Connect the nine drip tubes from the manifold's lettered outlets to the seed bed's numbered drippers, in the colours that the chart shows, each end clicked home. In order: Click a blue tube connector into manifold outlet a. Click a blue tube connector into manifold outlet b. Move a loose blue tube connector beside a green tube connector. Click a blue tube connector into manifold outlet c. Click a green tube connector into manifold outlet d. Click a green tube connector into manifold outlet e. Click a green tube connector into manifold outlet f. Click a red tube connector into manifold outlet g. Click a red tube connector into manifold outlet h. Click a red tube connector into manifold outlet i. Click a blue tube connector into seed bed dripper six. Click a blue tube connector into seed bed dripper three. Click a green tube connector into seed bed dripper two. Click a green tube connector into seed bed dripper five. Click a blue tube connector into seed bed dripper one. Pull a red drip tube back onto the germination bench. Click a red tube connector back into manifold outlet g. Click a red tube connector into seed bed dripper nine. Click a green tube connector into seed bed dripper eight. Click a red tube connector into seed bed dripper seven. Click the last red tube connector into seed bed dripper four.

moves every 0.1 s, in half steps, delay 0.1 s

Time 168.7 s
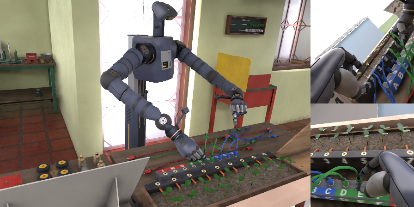C518 R555633482568571520529500404002t513535625i516559626m507544565r490543558l479541552e450566528 L602611532494577436527563573015t515474624i515432625m507456574r490460566l478461560e600585657

Re492526510
Re495528512
R502498499e495532514
Re496536516
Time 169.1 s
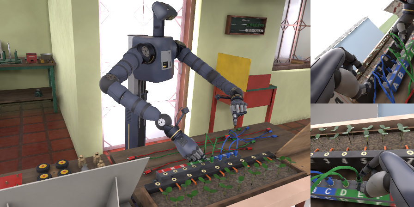C518 R555633482568571520529500404002t513535625i516559626m507544565r490543558l479541552e449572531 L602611532494577436527563573015t515474624i515432625m507456574r490460566l478461560e600585657

Re495542520
Re498546523
Re501552527
Re506556530
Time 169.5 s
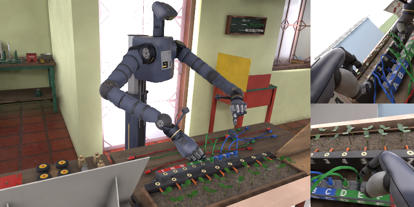C518 R555633482568571520529500404002t513535625i516559626m507544565r490543558l479541552e448581535 L602611532494577436527563573015t515474624i515432625m507456574r490460566l478461560e600585657

Re511560534
Re516564537
Re523566541
Re524552535
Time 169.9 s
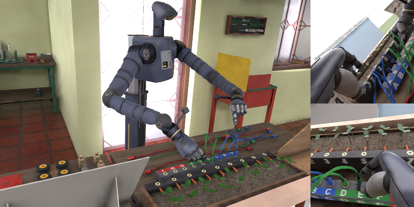C518 R555633482568570521529500404002t513535625i516559626m507544565r490543558l479541552e450594542 L602611532494577436527563573015t515474624i515432625m507456574r490460566l478461560e600585657

hold
hold
hold
R499498498499500504500t502510497i501491497
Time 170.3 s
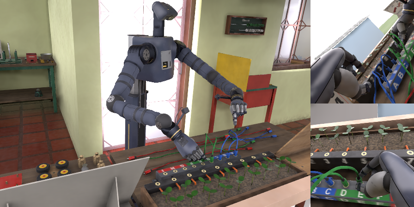C518 R555633482568571520529500404002t513535625i516559626m507544565r490543558l479541552e453600547 L602611532494577436527563573015t515474624i515432625m507456574r490460566l478461560e600585657

R498500499498500507500i501490497m500501499
R500504500r500500499
R500510500499500502500
R500510500
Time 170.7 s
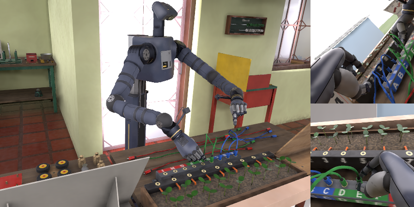C518 R555633481566573520529500404002t512535625i516559626m507545565r490543558l479541552e453600546 L602611532494577436527563573015t515474624i515432625m507456574r490460566l478461560e600585657

R499508502
R499506502
Rt502511497m500500499l500500499
Rt502513496i502488496
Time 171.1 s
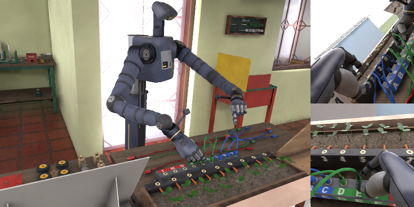C518 R554635482565573519529500404002t513535625i516559626m507545564r490543557l479541552e453600547 L602611532494577436527563573015t515474624i515432625m507456574r490460566l478461560e600585657

R501504502500500500500t502515495i502486495r500501499
Rt503516494i503484494
Rt503518494i503483494
Rt503519493i503482493
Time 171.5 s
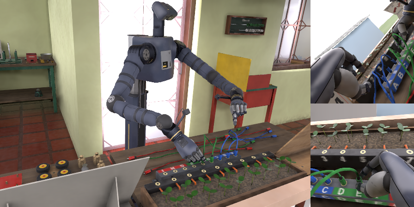C518 R554635482566573519528499404001t513535624i516558626m507545564r490543556l478541551e453600547 L602611532494577436527563573015t515474624i515432625m507456574r490460566l478461560e600585657

Rm500500499
R500506500t504527489i504475489
R501510502498500501500t506534484i507468483
R499514504494500500500t506534483i507467482
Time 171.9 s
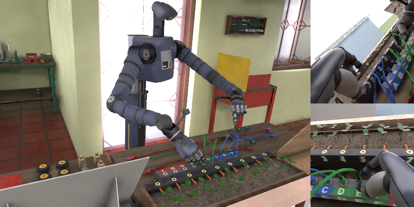C518 R554635482566573519528499404001t512536624i516558626m507545563r490543556l478541551e453600547 L602611532494577436527563573015t515474624i515432625m507456574r490460566l478461560e600585657

R497520505493500498500t506534483
R497526505493498498500
R497530505494500500500
R497532505494500502500
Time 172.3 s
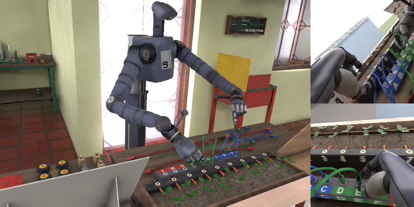C518 R554636482567572515529493404000t513536624i516558626m507545563r490543556l478541551e452602548 L602611532494576436527563573015t515474624i515432625m507456574r490460566l478461560e600585657

R499532504
hold
hold
hold
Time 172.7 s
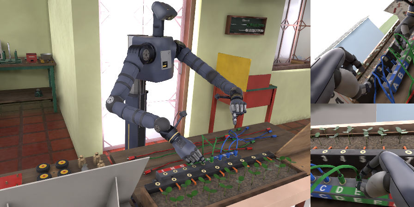C518 R554636482568572512528489405000t515537624i516558626m507545563r490543556l478541551e452603550 L601611533494576436527563573015t515474624i515432625m507456574r490460566l478461560e600585657

hold
R501518502507500504500
R502504501512500505500t502525490i505473488
R502500499510500506500t501509497i502490497
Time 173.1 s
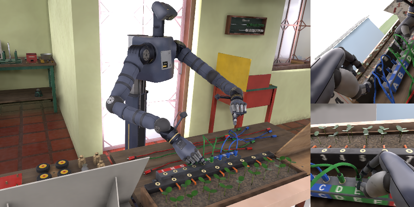C518 R554637482568572513528491405000t515537624i516559626m507545563r490543556l478541551e452603549 L602611532494576436527563573015t515474624i515432625m507456574r490460566l478461560e600585657

R502496499507500504500t501499500i500501500
Rt501499500i500502500
Rt501498500i499503500
Rt501497500i500503500
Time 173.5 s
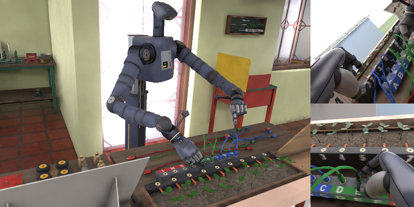C518 R554637482566573517528497404003t515535624i516561626m507545563r490543556l478541551e453601548 L602611532494577436527563573015t515474624i515432625m507456574r490460566l478461560e600585657

Rt500491500i499509499m500500502r500500503l500498502
Rt500492500i500506499m499499507r500498506l500498505
Rm499499505r500499503l501498505
Rm500499504r500498505l501500502
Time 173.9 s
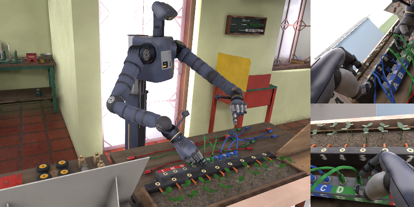C518 R554637482566573517529497404014t515527624i515568625m507544565r490543559l478540553e453601548 L602611532494577436527563573015t515474624i515432625m507456574r490460566l478461560e600585657

Rm500500502r500498504l500500502
Rm500500502l500500502
Rm500500502r500500502
Rm500500502r500500502l500500502
